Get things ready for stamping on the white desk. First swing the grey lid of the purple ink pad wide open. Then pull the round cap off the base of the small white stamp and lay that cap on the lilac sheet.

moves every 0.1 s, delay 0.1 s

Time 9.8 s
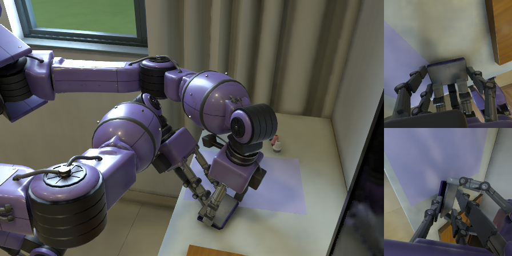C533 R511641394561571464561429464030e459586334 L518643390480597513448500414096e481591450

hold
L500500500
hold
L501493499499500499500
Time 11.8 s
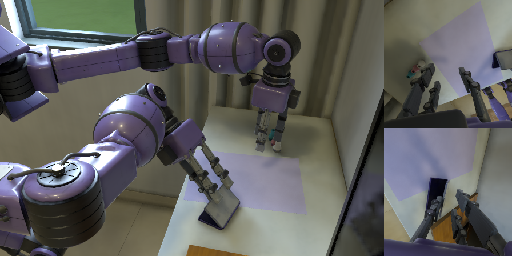C533 R515633391560571463561429464030e459583332 L552627436497600501454499411052e478580468

R500500500 L500500500500500500500
hold
hold
hold
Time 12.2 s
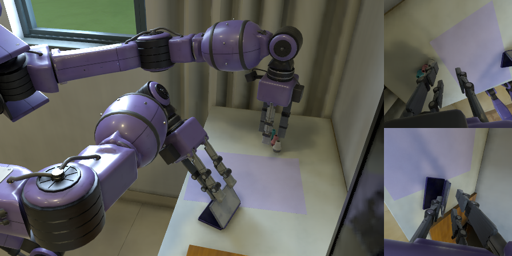C533 R516632391561571464561429464030e459584332 L555627441498600500454499411040e478580468

hold
hold
hold
L500500500
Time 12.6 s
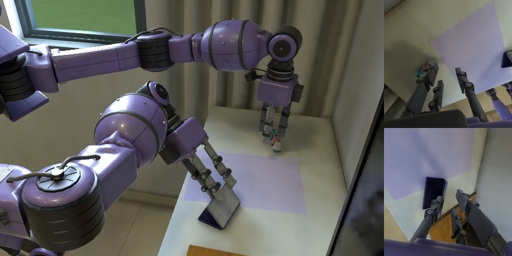C533 R516632391561571464561429464030e459584332 L555627441498600500454499411040e478580468

R502499499 L502503502
R505497497 L504506505
R508495495 L506510509500499499500
R510494494 L507512512500499498500
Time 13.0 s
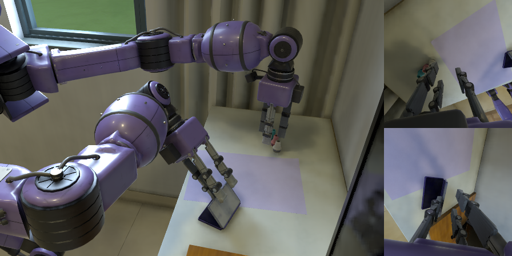C533 R518631390561571463561429464030e458584331 L556629442498600500454499411040e478581467

R511495494 L508511513
R511497493 L509509514
R512498492 L510506514
R512499493 L509504513
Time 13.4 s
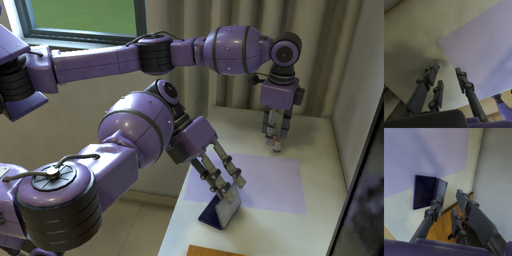C533 R523629387560571463561429464030e458583330 L560634448499600500454499411040e479582465

R511501493 L506503508
R511504493 L503501504
R511505493
R510506494
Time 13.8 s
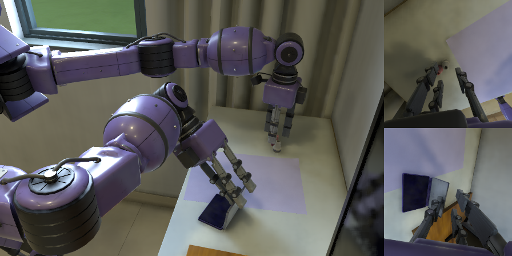C533 R527630384560571463561429464030e458583329 L562635451499600500454499411040e479582462

R510507494
R509508495
R505505497
hold
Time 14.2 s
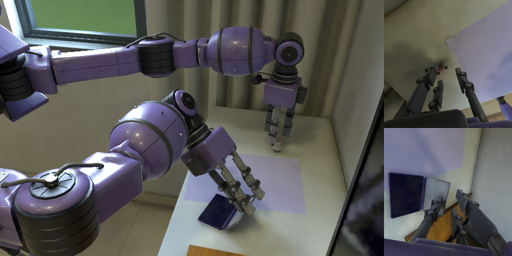C533 R532633381560571463561429464030e458585328 L562634451500600500454500411040e479582463

L500500500
hold
hold
L500505500
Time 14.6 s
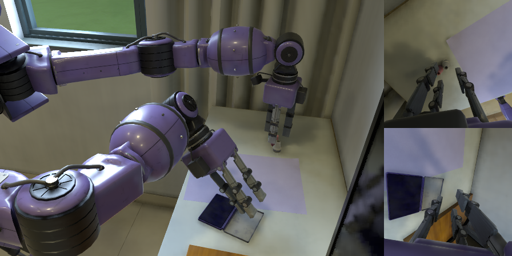C533 R532633381561571464561429464030e458585328 L562635451500600500454500411040e479582462

L499510500500501500500
L499515501
L500518501500501500495
L500516500
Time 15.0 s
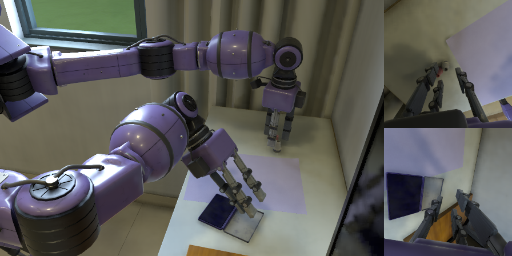C533 R532633381561571464561429464030e458585328 L562640451500600500453500412040e479586464

L500512499
L500506500
hold
hold
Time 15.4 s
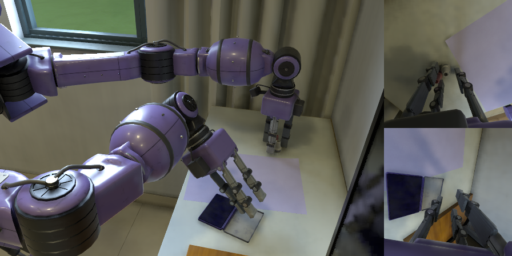C533 R532633381561571464561429464030e458585328 L562644451500600500453500412035e479587464

L500500500500500500483
hold
hold
hold
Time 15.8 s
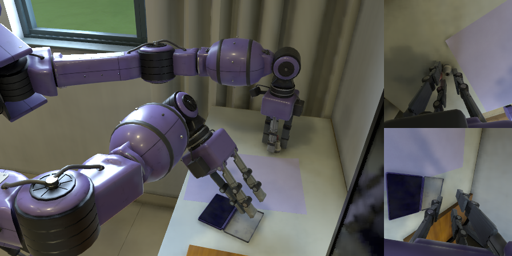C533 R532633381561571464561429464030e458585328 L562644451500600500453500412023e479587464

hold
L500500500500500500493
L500500500500500500504
hold
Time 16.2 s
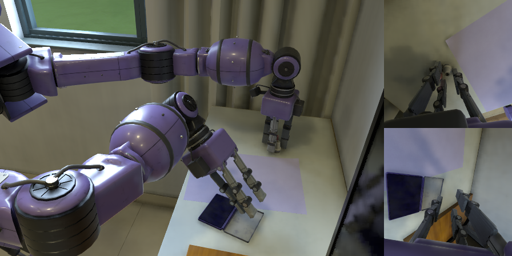C533 R532633381561571464561429464030e458585328 L562644451500600500453500412023e479587464

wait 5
R500490500 L499496498
R500479500500499499500 L497491496
R500500500500500500500 L500500500
hold
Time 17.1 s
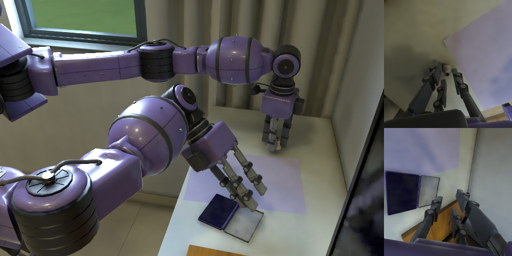C533 R532630381561571464561429464030e458583328 L561642451500600500453500412023e479587465

R501508500
L500499500
hold
hold
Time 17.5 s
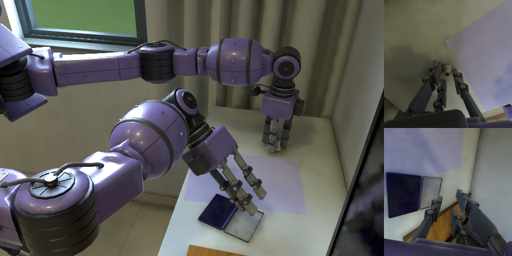C533 R532632381561571463561429464030e458584328 L562643451500600500453500412023e479587464

R501500500502500501500 L500499499
R500496501506500501500 L499495498
R499489501511500502500 L496489492
R499486502515500503503 L491487485
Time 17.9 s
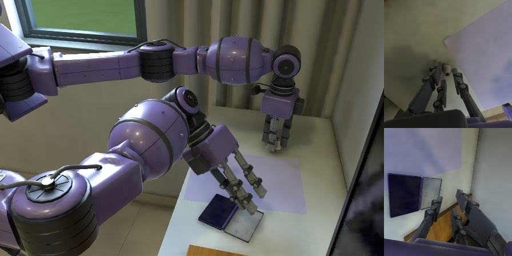C533 R532630382560574468562432459030e457584327 L561642450500600500453500412023e479587465

R500485502517500503500 L488486480499500500500
R500484503518500504500 L487486479497501501500
R500483503518500504500 L488485481493502501500
R500484502518500504500 L490483484489503502500
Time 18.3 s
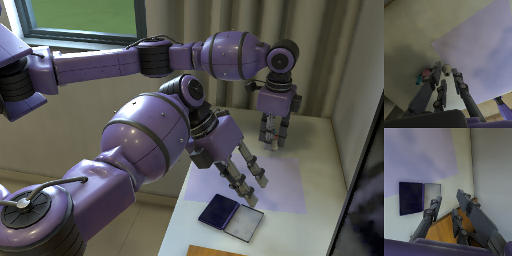C533 R532623383555583489565449444033e455583319 L556635441500600497452498412023e478586470

R500484502518500503500 L491482487486503502500
R500485502517500503500 L492481487485504502500
R500485503517499504500 L492481488484504502500
R500483503518500504503 L492481489484504502500
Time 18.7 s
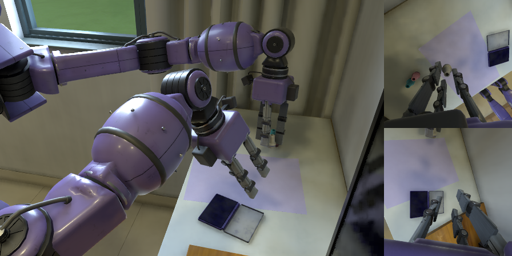C533 R532615384550585515568472432033e451585311 L552626435496596474447476418023e476585475

R500484503518500503500 L491481489484504501500
R500484503518500503500 L491481488484504501500e496499511
R500483502518500504500 L492481489484504502500
R500483502518500504500 L493480489484504502500
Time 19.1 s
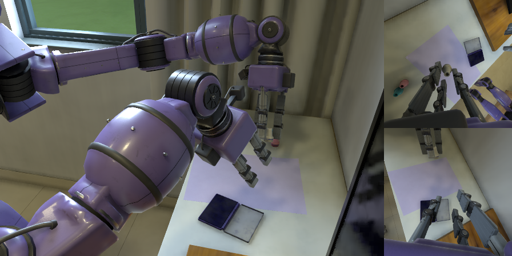C533 R531608385545581538568496427036e449589306 L548617430493587452443457430023e474585480

R500484502518500503500 L492481488484504502500
R500484503518500503500 L491481488484504502500
R500484503517500504500 L491481489484504502500
R500483503517500504503 L492480489484504501500
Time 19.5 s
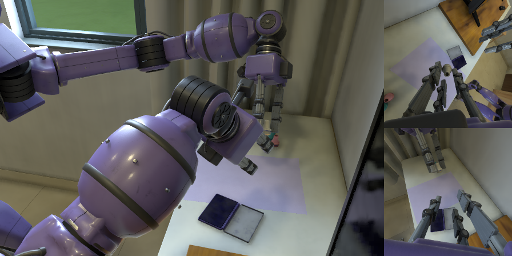C533 R531601386542571556568516428036e447593303 L545610425488575435441442444023e473587481

R499483503518500503500 L492480489485504501500
R499483502518500503500 L491481489485504502500
R500484502518500503500 L491481488484505502500
R500484503518499503500 L492481488484505501500
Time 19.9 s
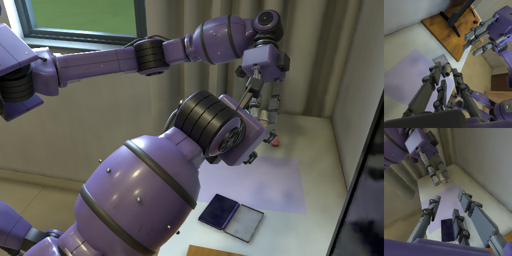C533 R531593387539556573566539436039e445598301 L541601420482558420439430463023e473590482

R500483502518499504500 L492480489484504501500
R500482502518500504500 L492480489484504502500
R500483503517500503500 L491480489484504502500
R500483503517500503503 L491480489484504502500
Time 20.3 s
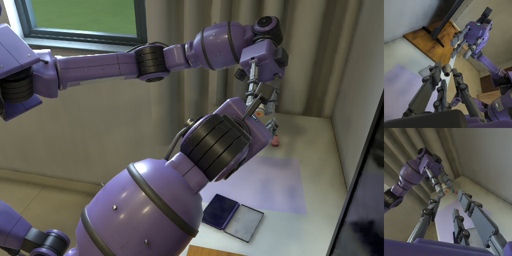C533 R531585389535533587564560451039e444606302 L537591414475533409439422488023e473596481

R500483502518500504500 L492480490484504501500e500509498
R500483501518500504500 L492480489484504501500
R500483502518500503500 L492480489485504502500
R500484502517500503500 L492482490485504502500
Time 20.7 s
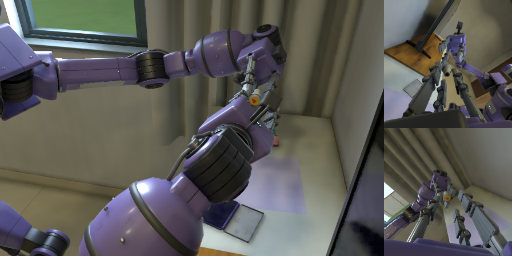C533 R531577389534511593560574470042e443614304 L533582410469511406441420510023e473600479

R500489501512500502500 L494486493489503501500
R500494500506500501500 L497493497494502500500
L499498499
R500500501501500500500
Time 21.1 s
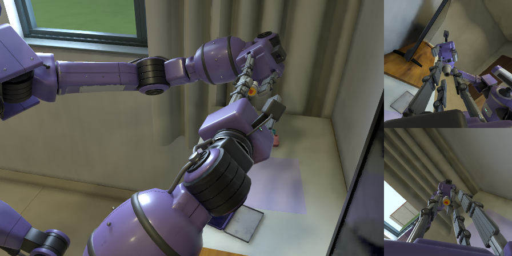C533 R531574390534500594558579479042e443618306 L532578408466500406442422521023e473603477

hold
hold
hold
R501500505
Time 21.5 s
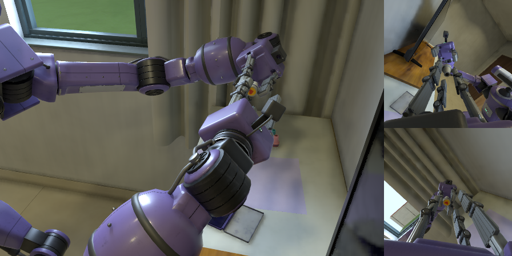C533 R531574390534500594558579479042e443618306 L532578408466500406442422521023e473603477

R503500510
R504500512
R504500511500500500494
R503500509
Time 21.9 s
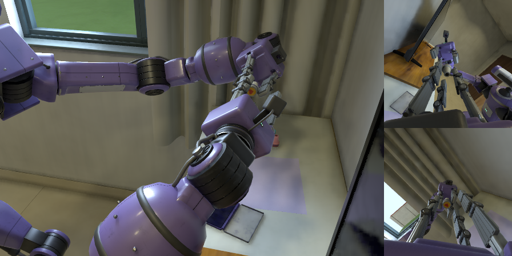C533 R532574394534500594558579479042e445617309 L532578408466500406442422521023e473603477

R502500507
R501500504
hold
hold
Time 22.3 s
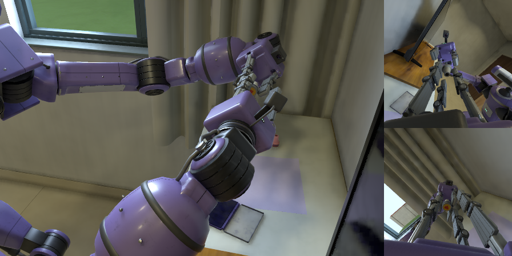C533 R533574396534500594558579479036e445617310 L532578408466500406442422521023e473603477

R500500500500500500481
hold
hold
hold
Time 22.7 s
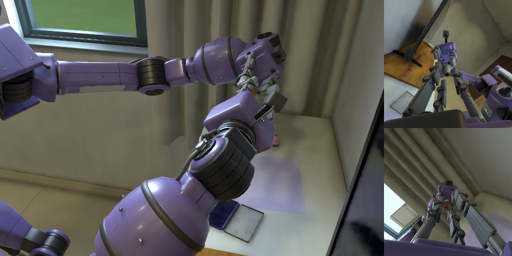C533 R533574396534500594558579479022e445617310 L532578408466500406442421521023e473603477

hold
R500500500500500500493
R500500500500500500504
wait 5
R499500497
R498500495
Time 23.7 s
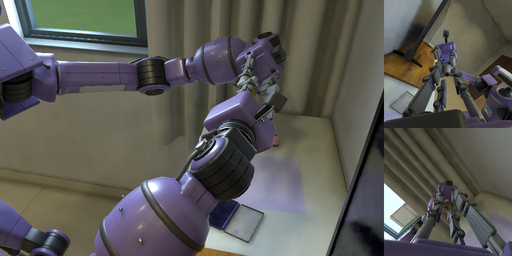C533 R533574396534500594558579479022e445617310 L532578408466500406442421521023e473603477

R497500491
R496499489
R495499485
R494500483
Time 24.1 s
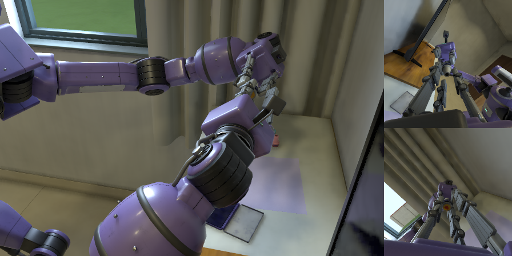C533 R532574393534500594558579479022e444617308 L532578408466500406442422521023e473603477

R496501488
hold
hold
hold
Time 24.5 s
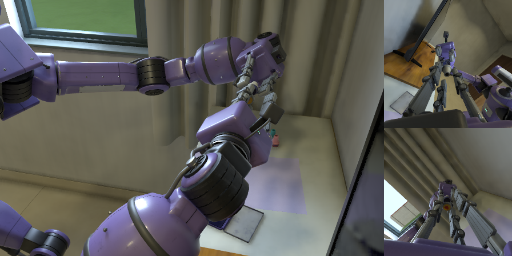C533 R530574388534500594558579479022e442618305 L532578408466500406442422521023e473603477

Re501504505
Re503509510
R500501501e503510512
R499505503497500500500e502505507 L502504502503499500500
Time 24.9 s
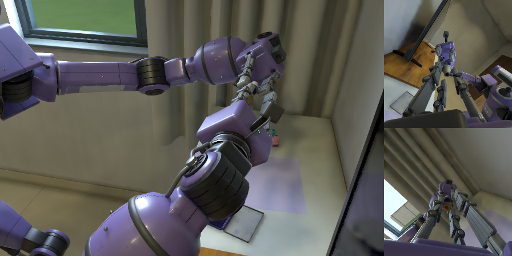C533 R530573388534500594558579479022e442620307 L532578408466500406442422521023e473603477

R497510505493499500500e502497501 L504509505507498500500
R495516508489498500500 L506516509512497499500
R494521511485497499500 L509520512516496498500
R493523512484496499500 L510522513518495498500
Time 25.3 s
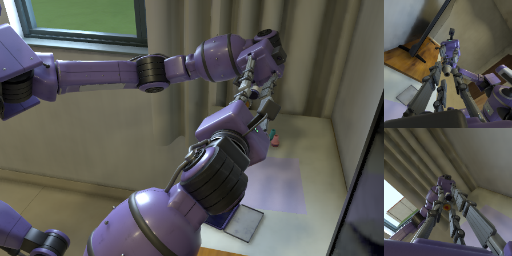C533 R529579391532512594559575471022e444618308 L534583411469513406441420508023e473599479

R493523512484496499500 L510523512518495499500
R493524511483496499500 L510523512518495498500
R493523511483496499500 L510523513518495498500
R493523511484497499500 L509522513518495498500
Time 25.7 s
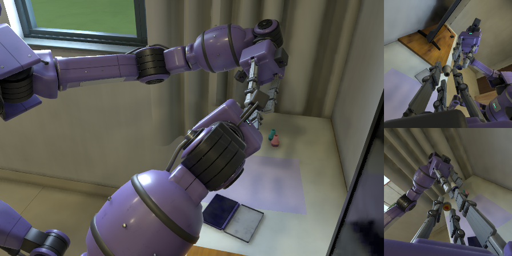C533 R526588396527532591562566458022e445614308 L538592415475536410439422486023e473595481

R493523511484497499500 L509522513518495498500
R493523511484496499500 L510522513518495498500e500487502
R493523512483496499500 L510522513518496499500e500486499
R493523512483497499500 L509522513518496499500
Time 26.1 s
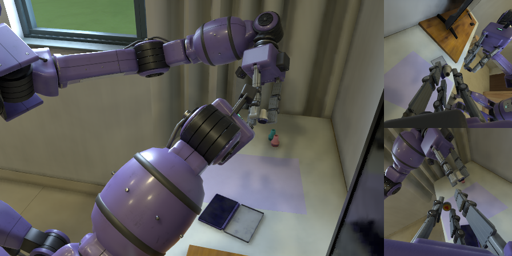C533 R523599401523553582566554447022e448608309 L542602421483560421439431461023e473590482

R493523511484497499500 L510522513518495498500
R493522511484496499500 L510522513517495498500
R493522511484496499500 L509522513517495498500
R493523511484497499500 L509522513518495498500
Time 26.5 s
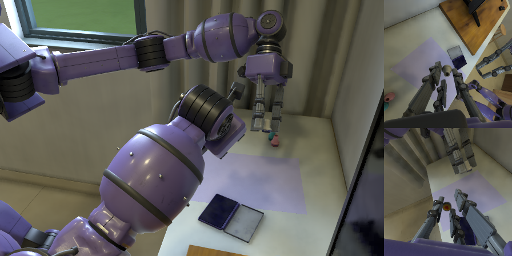C533 R519610406520573565570536439022e452601315 L547613428490581442442447438023e474586480

R493523511484497499500 L510522513518495498500
R493522511484497499500 L510522512517496498500
R493523511483496499500 L510522513517496498500
R493523511483496499500e508498526 L510521513518495498500
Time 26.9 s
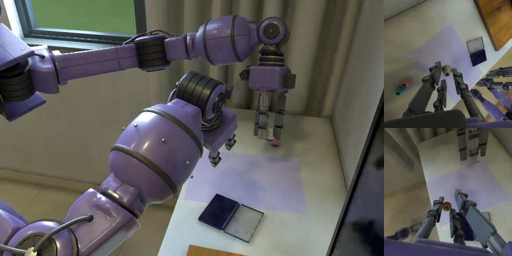C533 R516621411518587546574519435022e456597323 L551623434495593465446468422023e475585477

R493522511484497499500e508505530 L509520513518495498500
R493523511484497499500e506508530 L509521513517496498500
R494522511484497499500e505507532 L510522514515496499500
R495521510485497501500e504507533 L510520516512497499500
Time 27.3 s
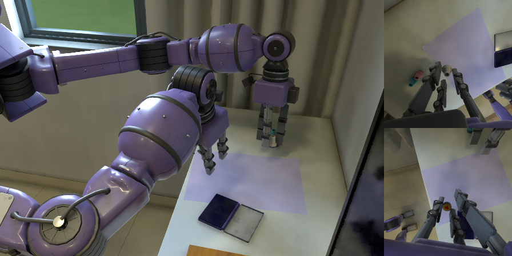C533 R513631416517595524577502437022e458600337 L555633440499599490451491413023e477585471

R497522508487497503500e502508532 L510518518508498499500
R500523506489498506500e501506530 L511517519504499499500
R502522504492500508500e501504530 L510516518
R502517503495500506500e499506522 L507514513
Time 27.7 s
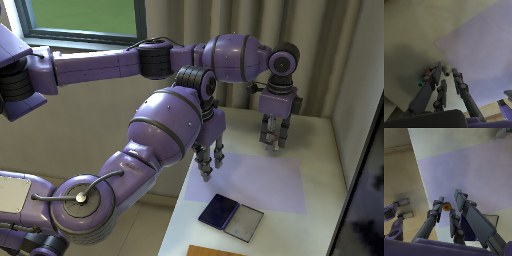C533 R512640419511599508580496440022e459602347 L559640447500600500453500412023e478587468

R501510501497500503500e498506513 L504509506
R499504500 L501504501
R500501500500500500500 L500501501
hold
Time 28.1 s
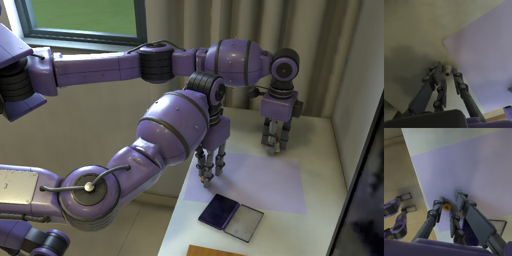C533 R513645420505600503580498440022e459604354 L561644450500600500453500412023e478588467

hold
R500500500
R500500500500500500515 L500500500500500500514
R500500500500500500514 L500500500500500500513
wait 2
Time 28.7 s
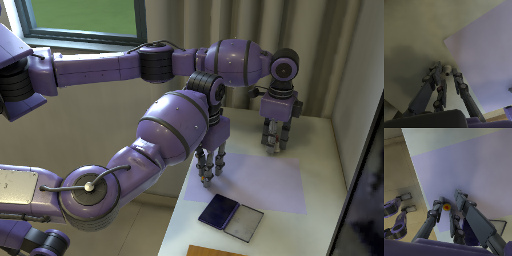C533 R513645420505600503580498440022e459604354 L561644451500600500453500412023e478588467

hold
hold
hold
hold
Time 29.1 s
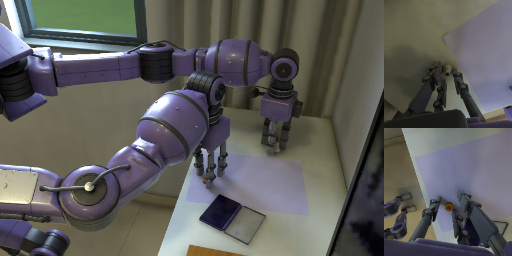C533 R513645420505600503580498440036e459604354 L561644451500600500453500412030e478588467

hold
hold
R500500500
R500497500502500499500 L500496500
R499492499504500497500 L500491500
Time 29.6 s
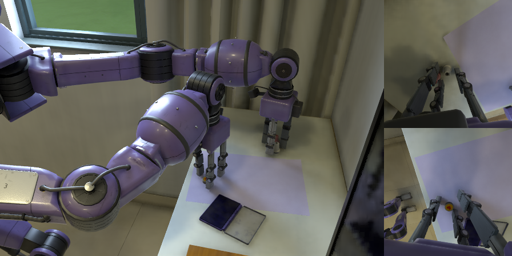C533 R513645420505600503580498440036e459604354 L561644451500600500453500412036e478588467

R496486494507500493500e499503472 L500486499
R491481490510500491500e498502458 L499482500
R486478484511500491500e495504452 L493479502500500497500
R481477480511500491500e490510452 L486479505500500494500
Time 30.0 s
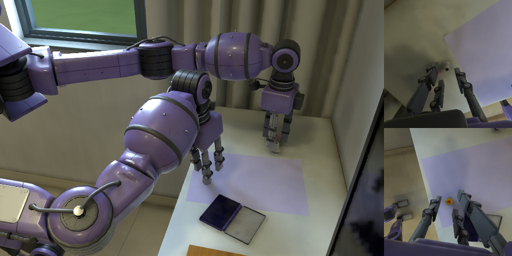C533 R509636416518597517579496439036e458606337 L560636451502600500453501412036e477585471

R478477478511500491500 L479479508500500492500
R479477478511500491500 L474478508500500490500
R479477477510500491500 L472479509500500489500
R480477479510499491500 L472479510499500489500
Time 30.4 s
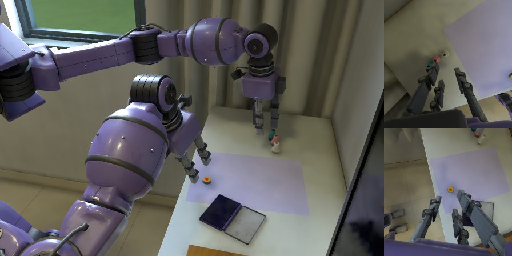C533 R500626406533589532578493438036e451611317 L550627454518598502454510412036e466583493

R483482482509499493500 L477483508499500492500
R488487487507500495500 L483488505499501495500e484497520
R495493493 L491495502500501498500
R499498498 L498499501500500499500
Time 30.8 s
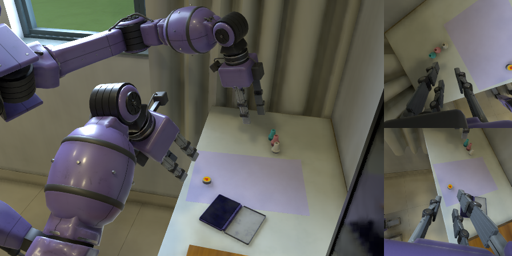C533 R494620400540582541578493438036e445614307 L542621457528596501455514412036e458581504

hold
hold
hold
L500500500
